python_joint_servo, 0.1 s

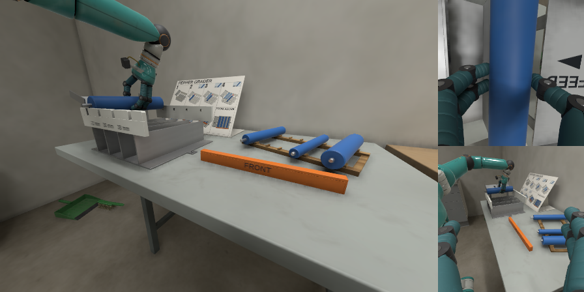R joints 37 41 51 139 125 -82 73, 329 -207 1064, 26 96 -7, 97 -26 4, 126, tips 0 -75 146, 12 74 147, -12 74 147. L joints 120 98 -96 79 82 -105 -78, 447 624 908, -31 42 -85, -8 88 47, 44, tips 0 30 145, 12 -31 147, -12 -31 146. Torso joints 352. Base. Head 34 17. Camera 168 53 917, 79 54 -30, 56 -83 0
right.servo_j([0.649, 0.720, 0.881, 2.425, 2.174, -1.428, 1.281])
right.gripper.move(0.126)
right.move_thumb(0.000, -0.075, 0.146)
right.move_index(0.012, 0.074, 0.147)
right.move_middle(-0.012, 0.074, 0.147)
left.servo_j([2.092, 1.709, -1.677, 1.375, 1.432, -1.828, -1.358])
left.gripper.move(0.044)
left.move_thumb(0.000, 0.030, 0.145)
left.move_index(0.012, -0.031, 0.147)
left.move_middle(-0.012, -0.031, 0.146)
torso.move(0.352)
base.move(0.000, 0.000, 0.000)
head.move(0.598, 0.305)

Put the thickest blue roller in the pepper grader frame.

left.servo_j([2.081, 1.708, -1.678, 1.379, 1.435, -1.816, -1.350])
left.gripper.move(0.030)
left.move_thumb(0.000, -0.008, 0.129)
left.move_index(0.012, 0.002, 0.135)
left.move_middle(-0.012, 0.002, 0.134)
